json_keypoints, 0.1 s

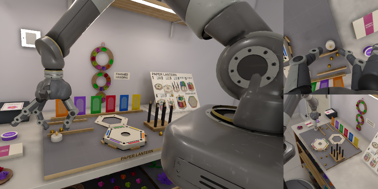R 628 114 79, -1 -1 -100, 72 69 -2, 49, tips 0 -37 176, 30 125 157, 0 35 178, -30 125 157. Base. Camera 38 386 351, 58 -78 -21, -78 -61 10
{"arm": {"points": [629.9, 116.1, 199.0, 603.5, 90.5, 79.6, 653.5, 138.4, 78.4], "thumb": [0.0, -37.3, 175.8], "index": [30.3, 124.9, 156.7], "middle": [0.0, 35.2, 178.0], "ring": [-30.3, 124.9, 156.8]}, "base": [0.0, 0.0, 0.000]}

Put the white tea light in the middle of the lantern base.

{"arm": {"points": [629.8, 116.2, 181.8, 603.4, 90.7, 62.5, 653.1, 138.2, 61.2], "thumb": [0.0, -37.3, 175.9], "index": [30.3, 124.6, 156.1], "middle": [0.0, 34.6, 178.1], "ring": [-30.3, 124.6, 156.1]}}
